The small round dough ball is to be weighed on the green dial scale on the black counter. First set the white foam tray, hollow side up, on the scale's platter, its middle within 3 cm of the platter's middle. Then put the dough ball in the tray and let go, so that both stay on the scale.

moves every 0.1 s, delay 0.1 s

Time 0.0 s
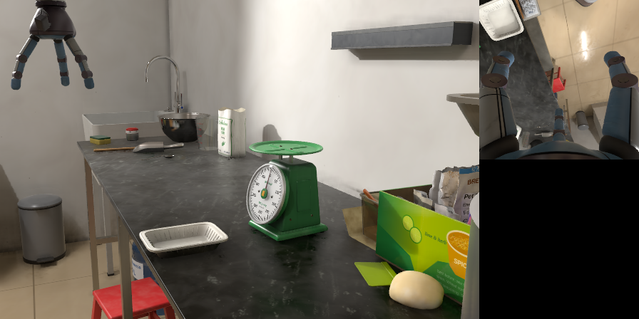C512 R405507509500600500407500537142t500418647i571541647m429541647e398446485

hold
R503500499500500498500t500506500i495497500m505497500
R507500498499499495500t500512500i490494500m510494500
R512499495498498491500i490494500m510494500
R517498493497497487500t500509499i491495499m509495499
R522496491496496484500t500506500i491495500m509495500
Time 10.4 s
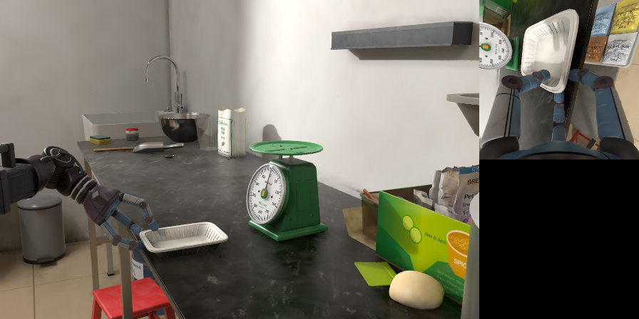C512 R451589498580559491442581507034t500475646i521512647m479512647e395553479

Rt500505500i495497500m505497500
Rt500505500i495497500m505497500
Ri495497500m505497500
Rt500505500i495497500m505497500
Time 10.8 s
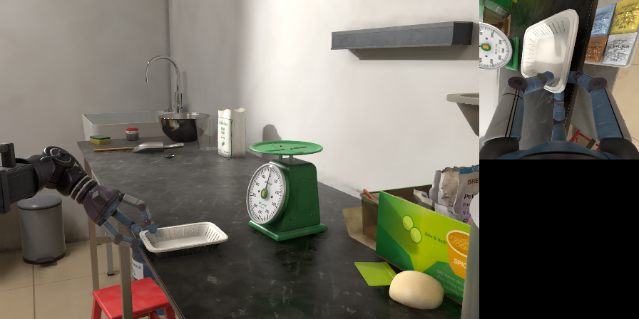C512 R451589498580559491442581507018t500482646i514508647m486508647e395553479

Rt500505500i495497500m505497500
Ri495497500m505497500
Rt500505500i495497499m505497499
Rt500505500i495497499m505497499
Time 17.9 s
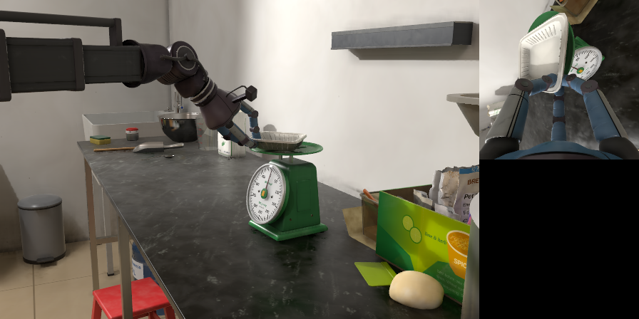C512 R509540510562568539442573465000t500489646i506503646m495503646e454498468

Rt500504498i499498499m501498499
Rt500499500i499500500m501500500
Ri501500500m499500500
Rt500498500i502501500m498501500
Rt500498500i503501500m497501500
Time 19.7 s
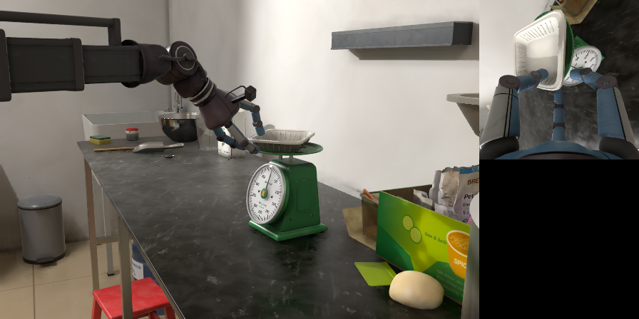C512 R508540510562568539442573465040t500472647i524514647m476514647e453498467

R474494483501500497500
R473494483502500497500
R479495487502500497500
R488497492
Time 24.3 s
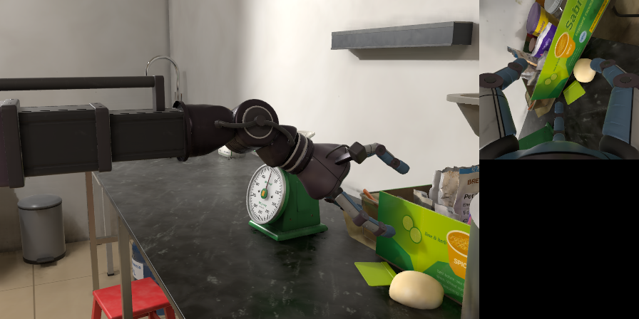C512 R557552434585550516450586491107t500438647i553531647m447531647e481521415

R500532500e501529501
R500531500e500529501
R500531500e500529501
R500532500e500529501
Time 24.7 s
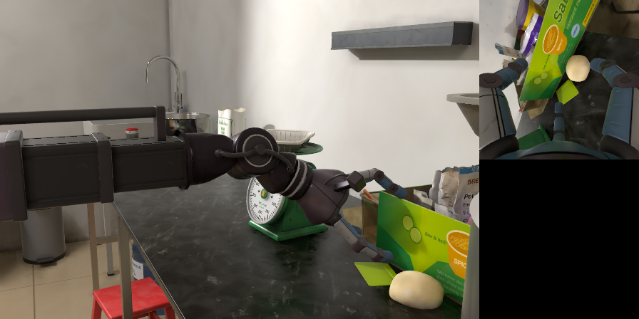C512 R557561434585551516450586491107t500438647i553531647m447531647e481531415

R500532500e500529501
R500532500e500529501
R500530500e500529501
R500527500e499529500
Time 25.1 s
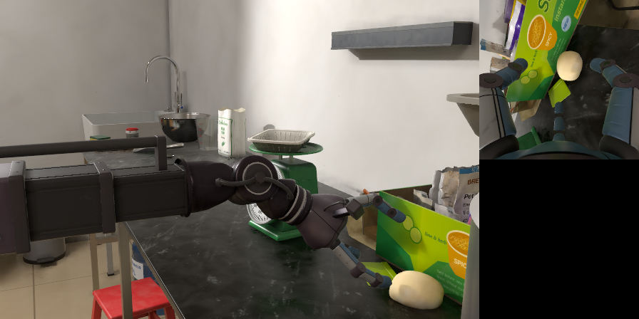C512 R557572434585551516450586491107t500438647i553531647m447531647e481541415

R500522500e498526500
R500515500e499518500
hold
hold
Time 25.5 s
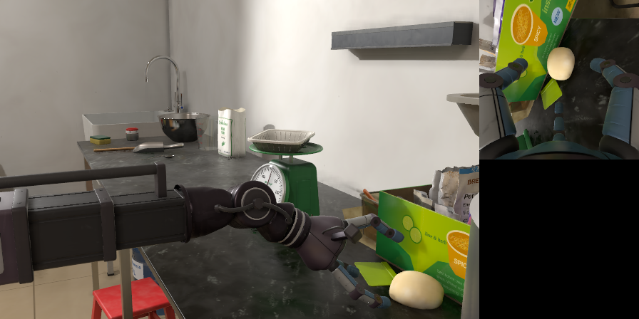C512 R557580434586549516452587491107t500438647i553531647m447531647e481550414

hold
R501500500
R508502502500500501500
R518504504500500502500
R528506506499501503500
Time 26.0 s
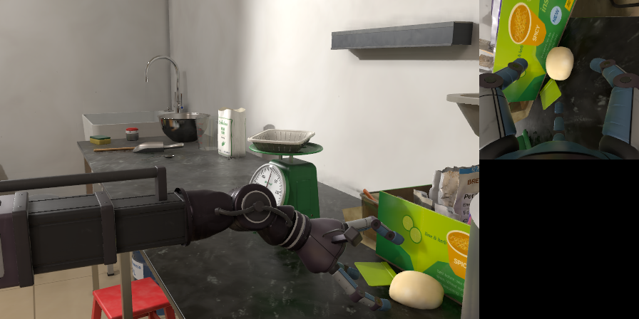C512 R557581434586549516452587491107t500438647i553531647m447531647e481550415

R534507507499501503500
R533506507499500503500
R529505506500500503500
R523504505
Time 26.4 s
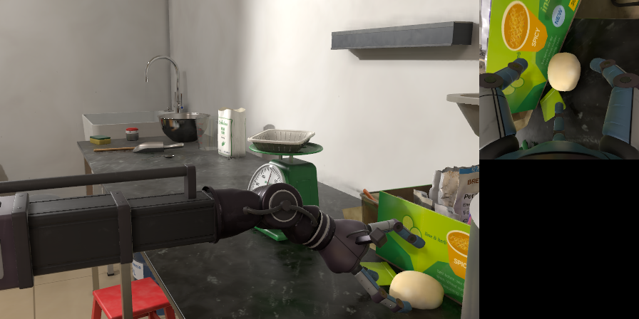C512 R567583436584552515449585490107t500438647i553531647m447531647e492551417

R517503504500500502500
R510502502
hold
hold
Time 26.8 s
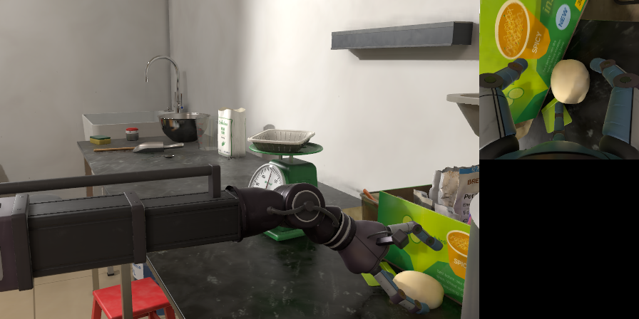C512 R573584437583554515447584491107t500438647i553531647m447531647e500551419

hold
R501500501500500501500t500508500i496498500m504498500
R502501501t500514500i491495500m509495500
R503502501499500502500i490494500m509495500
R503503501i490494500m509494500
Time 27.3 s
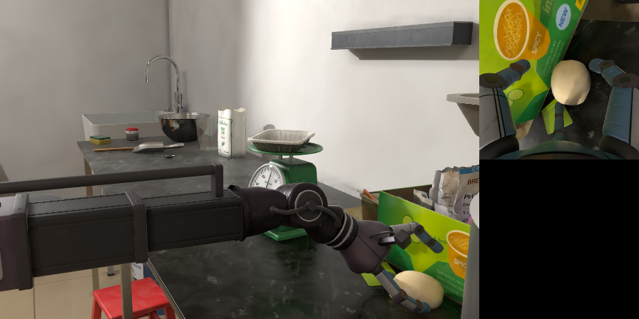C512 R574584437582555515446584491098t500445647i550529647m450529647e500550419

R503504500i490494500m510494500
R503503500499500502500t500502500i490494500m510494500
R503503500t500505500i490494500m510494500
R503503501t500510500i489494500m511495500
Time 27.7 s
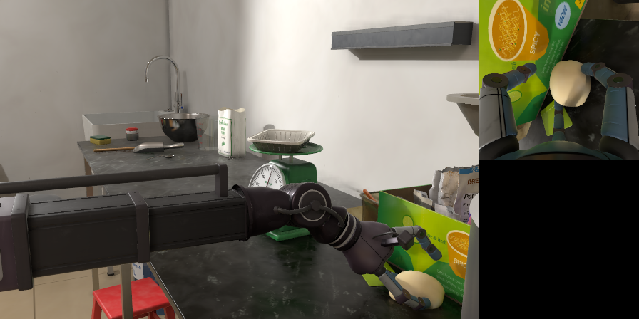C512 R575585437581556515445583490078t500452647i540523647m459523647e502551419

R503503501500500501500t500512499i489494499m511495499
R503503501500500501500t500513499i488494499m512494499
Rt500513500i498501499m502500499
Rt500511500
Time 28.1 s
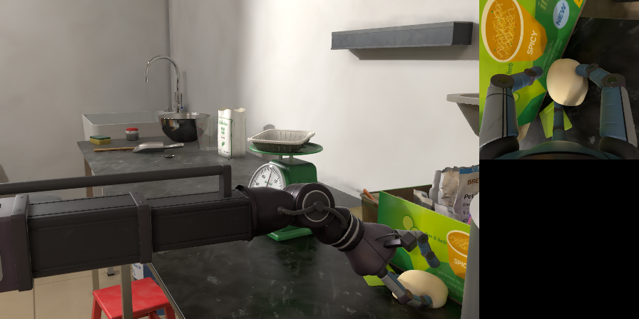C512 R576586437580558514443582489059t500464646i534517647m465518647e503551420

R501500500500500501500t500511500
Rt500512500
Ri498501500m502501500
Rt500502499i492497499m508497499
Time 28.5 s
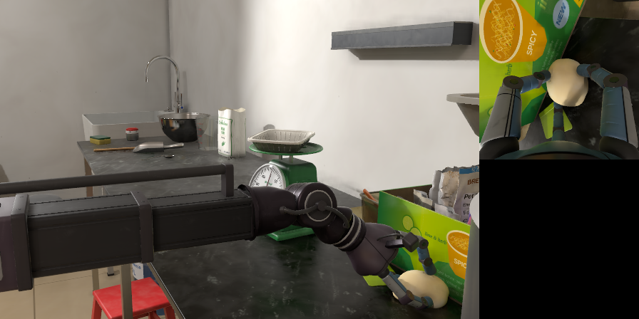C512 R576587437580558514443581489055t500476647i536519647m463519647e504551420

Rt500505496i486493497m514494497
Rt500507496i483492496m517492496
hold
hold
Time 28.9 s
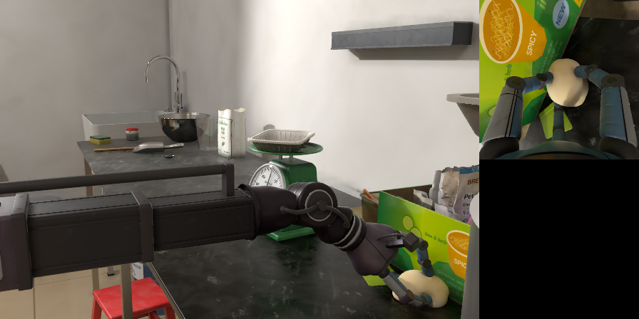C512 R576587437580559514442581489044t500481645i531516646m468517646e504551420

Rt500506498i489495497m511495497
Ri489495497m511495497
hold
Rt500506498m511495497
Ri490496497
Ri490496497
Rt500506498i489495497m510496497
hold
Rm510496497
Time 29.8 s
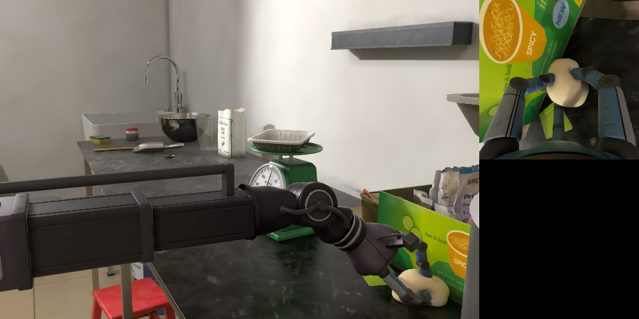C512 R576587437580559514442581489032t500486645i526513646m474514645e504551420

Rt500506498
Ri490496497m510496497
hold
Rt500506497i490496497m510496497
hold
R500499500m510496497
R500495500i490496497e500495500
R500490500e500490500
R500482500e500482500
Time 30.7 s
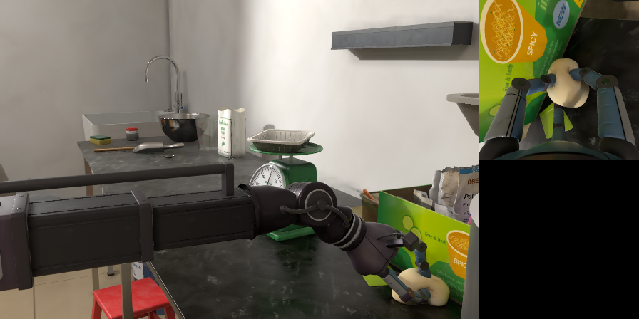C512 R576586437580559514442581489028t500488645i524513645m476513645e504550420

R500476500t500505498e500477500
R500470500i491495497e499473499
R500465500e497472499
R500465500m509495497e497471499
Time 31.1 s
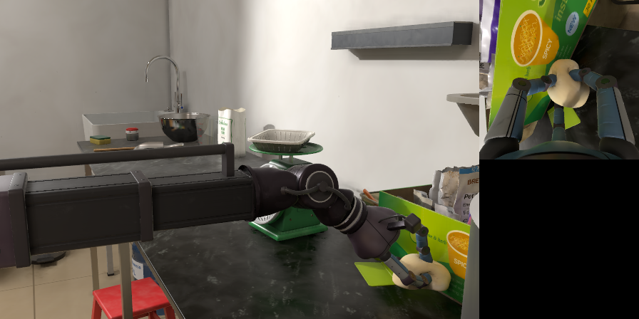C512 R576578437580558514443581489027t500489644i523513646m477513645e504543420

R499465500t500505498e498471499
R500467501e499471500
R500467500i491495496e499471500
R500467500e499471500
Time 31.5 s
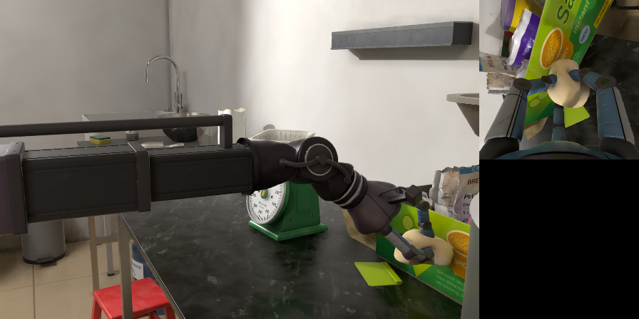C512 R576567437581557514444582490025t500490645i522513646m478513645e503533420

R500468500t500505498e499471499
R500468500i491495497e499471500
R500467500e499471500
R499467500i491495497e499471499
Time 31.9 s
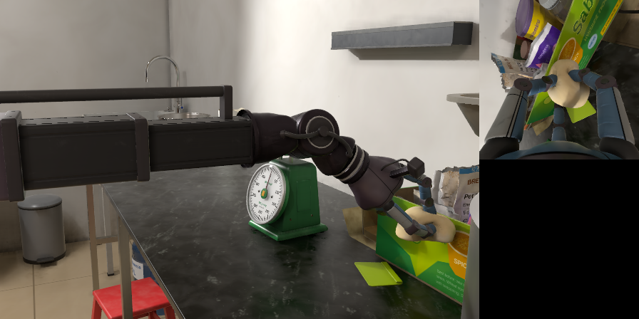C512 R576557437581557514444582490024t500490645i522512645m478512645e503523420

R499467500e499471499
R499467500t500505498m509495497e499471500
R500468500e500471500
R500468500i491495496e500471500
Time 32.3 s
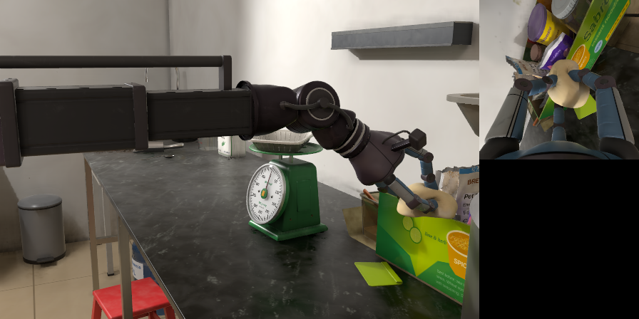C512 R576547437581557514444582490023t500491645i521512645m479512645e503513420

R500468500e500471500
R500469500e500471500
R500471500t500505498e501471500
R500476500i491495497e502473500
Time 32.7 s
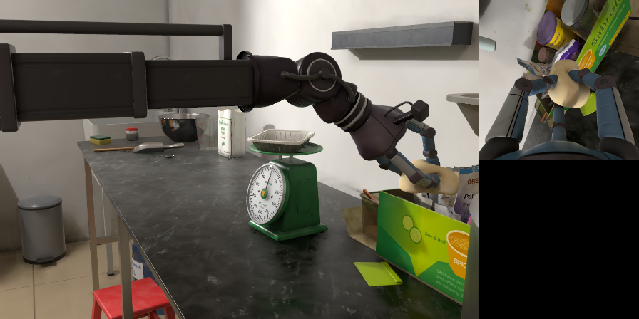C512 R576537437581557514444582490022t500491645i521512645m479512645e503503420

R500483500e502481500
R500491500
Ri490494496m508495497
hold
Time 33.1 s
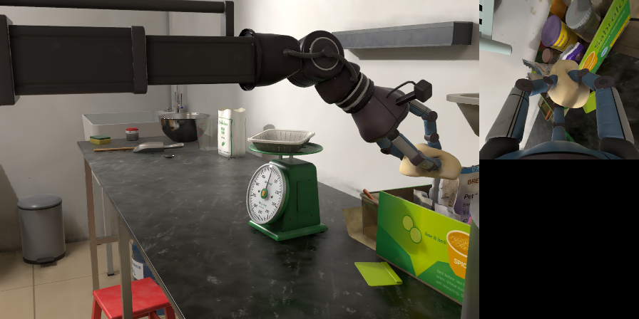C512 R576532437580559514442581489021t500492645i521512646m479512645e504496420

hold
R498498508500500499500m508496497
R495497518i492495497
R492495531500501498500i492496497m507497498
R489494540501501497500i493496497
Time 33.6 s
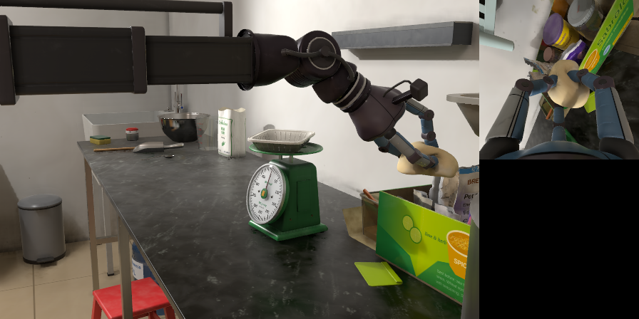C512 R576532441580558514443582489020t500492645i520511646m480511645e503496422

R485492549501502496500
R481491556501502495500
R478490561501502494500t500503499m506496498
R475490562501502494500
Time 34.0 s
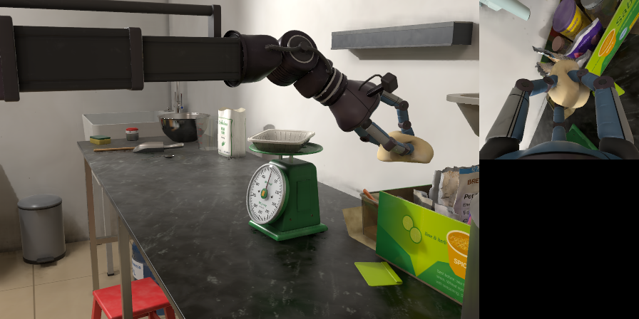C512 R572529455583555513446584491020t500492645i520512646m480512645e499496435

R473490561501502494500
R470490560501502494500t500504498
R467490558501502494500
R465492557501502495500
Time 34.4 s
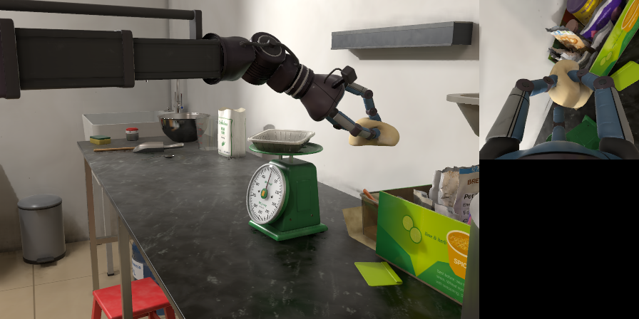C512 R562525478587548511452587493021t500492645i520512646m480511646e490496454

R463494556
R462496555501501498500
R460498554500502499500
R458499552500502499500
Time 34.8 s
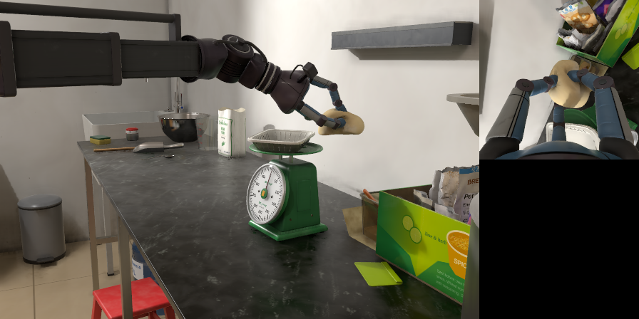C512 R550523497589545510455589495020t500492645i520511646m480511646e479496472

R456500551
R455501549500502500500
R456507545500502504500
R461515539500502508500
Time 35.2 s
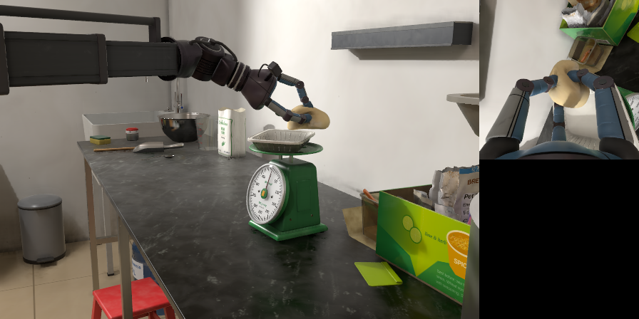C512 R536523514589545508455589496020t500492645i520511646m480511646e467496488

R473521527499501512500
R486524515499500513500
R494522506499499512500
R498518501499500511500
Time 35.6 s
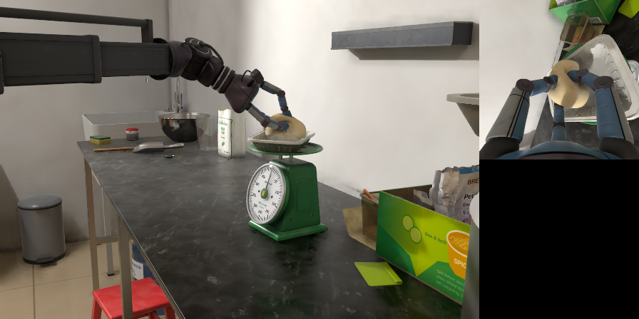C512 R527530523583556506444583496020t500492645i520511646m480511646e461496499

R499513500499500508500
R500509500499500506500
R500507500500500505500
R500506500500500504500i493496498
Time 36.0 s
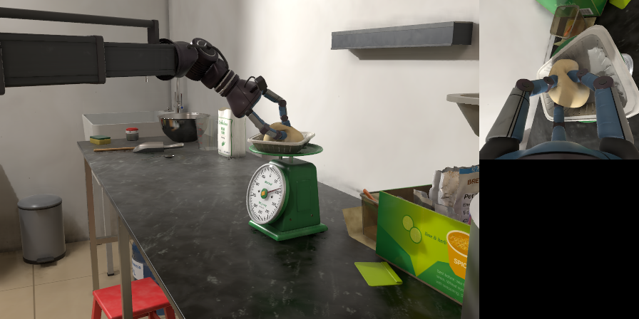C512 R526535523577563506437577495020t500492645i520511646m480511646e464496500

hold
hold
hold
hold
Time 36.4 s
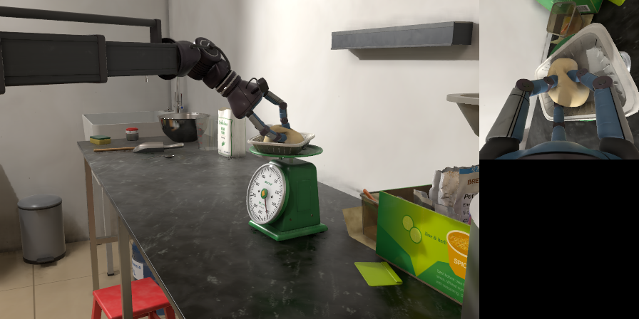C512 R526536523575566506435575495020t500492645i520511646m480511646e465496500

hold
hold
hold
hold
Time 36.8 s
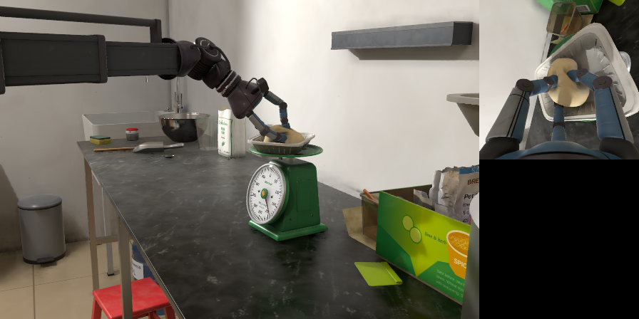C512 R526536523575566506435575495020t500492645i520511646m480511646e465496500

Rt500501499i495498497m505498498
Rt500485502i505503500m495504500
Rt500471503i517511501m483511501
Rt500467502i521513501m479513501
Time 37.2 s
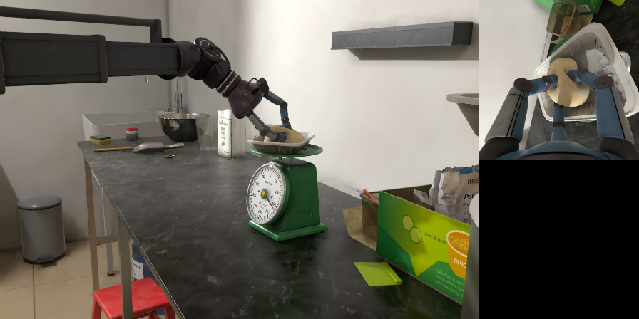C512 R526536523575566506435575495022t500490645i521511646m479511646e465496500

Rt500472500m482511501
Rm490506500
Rt500492499
Rm496502500
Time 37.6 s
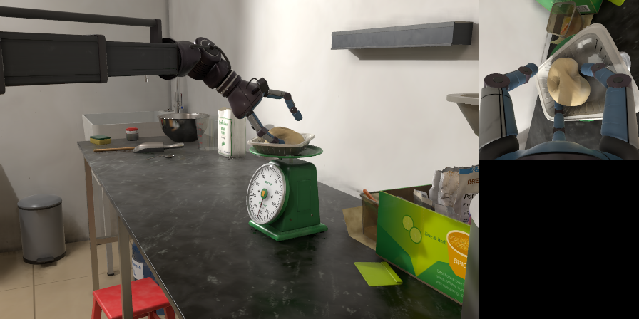C512 R527536523575566506434575495078t500453647i541524647m460523647e465496500

hold
Rm497502500
R499499500500500498500
R498495500500500496500m498503499
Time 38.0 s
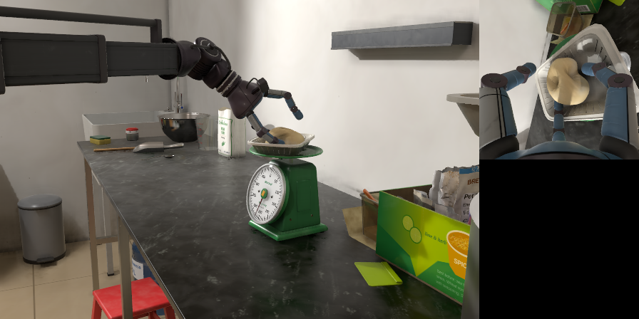C512 R527536523575566506434575495081t500451646i542524647m458524647e465496500

R496489500501500493500
R494482500501500489500
R486477500501500487500m500501500
R473477499501500486500m501499500
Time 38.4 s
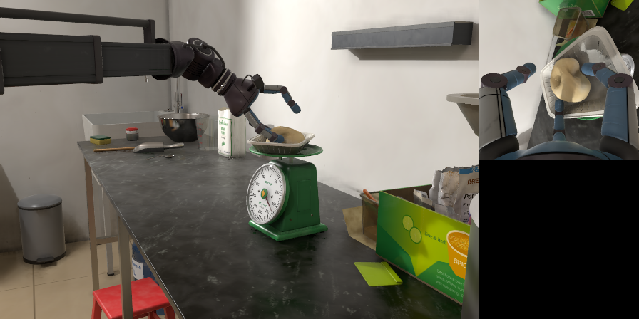C512 R525532523581559506441581496083t500451646i542524647m456526646e462496499

R460482498501500489500
R451490498m501498500
R448497496500500498500
R447502496
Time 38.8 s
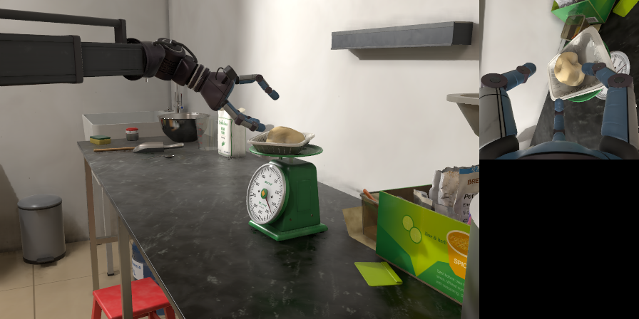C512 R512526523587549507451587497082t500451646i542524647m457525646e448496498

R450502495499500502500
R456502494
R463502495
R471503495500500501500
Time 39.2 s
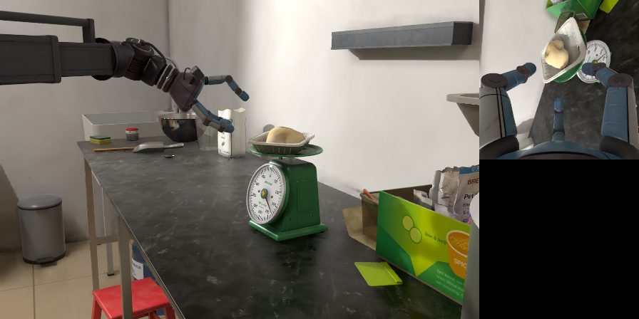C512 R497527522586550506450586496081t500451646i542524647m457524646e433496496

R479502497
hold
hold
R499500500
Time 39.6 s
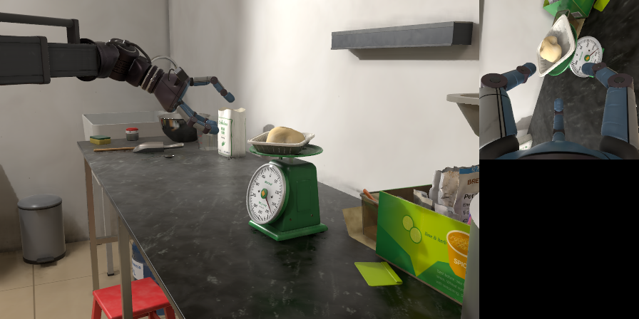C512 R489527520586551506449586496081t500451646i542524647m457524646e426496494

hold
hold
hold
hold
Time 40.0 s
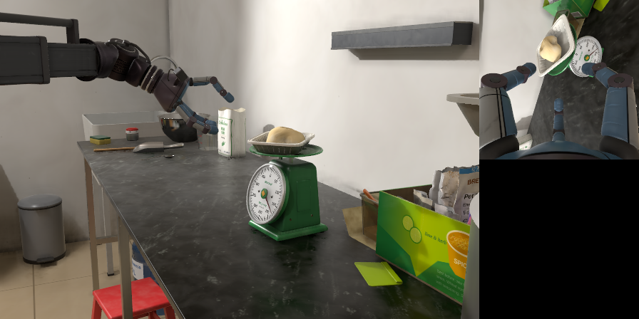C512 R489527520586551506449586496081t500451646i542524647m457524646e426496494

R500500500
hold
hold
hold
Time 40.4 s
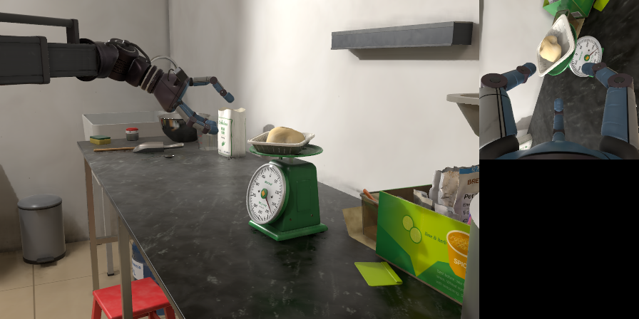C512 R489527520586551506449586496081t500451646i542524647m457524646e426496494

done
